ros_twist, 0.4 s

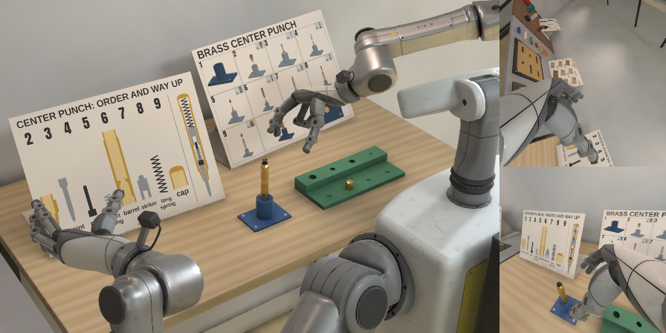R 585 -80 186, -4 59 -80, 100 8 1, 79, tips 11 3 134, 25 101 135, 7 96 135, -11 44 71. L 398 493 362, 91 -40 8, -41 -90 13, 104, tips 9 10 133, 25 -112 135, 6 -113 135, -11 -113 131. Base. Camera -581 886 1072, 68 -50 -54, -59 -80 -1

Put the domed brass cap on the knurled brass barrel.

right_twist: {linear: {x: -0.036, y: -0.153, z: -0.093}, angular: {x: -0.65, y: -0.07, z: 0.22}}
right_gripper: {position: 0.051}
right_thumb: {thumb_x: 0.005, thumb_y: 0.029, thumb_z: 0.000}
right_index: {index_x: 0.000, index_y: -0.036, index_z: 0.001}
right_middle: {middle_x: 0.000, middle_y: -0.034, middle_z: 0.000}
right_ring: {ring_x: 0.000, ring_y: 0.000, ring_z: 0.000}
left_twist: {linear: {x: 0.000, y: -0.002, z: 0.001}, angular: {x: 0.00, y: 0.00, z: 0.00}}
left_gripper: {position: 0.104}
left_thumb: {thumb_x: 0.000, thumb_y: 0.000, thumb_z: 0.000}
left_index: {index_x: 0.000, index_y: 0.000, index_z: 0.000}
left_middle: {middle_x: 0.000, middle_y: 0.000, middle_z: 0.000}
left_ring: {ring_x: 0.000, ring_y: 0.000, ring_z: 0.000}
cmd_vel: {linear: {x: 0.000, y: 0.000}, angular: {z: 0.000}}
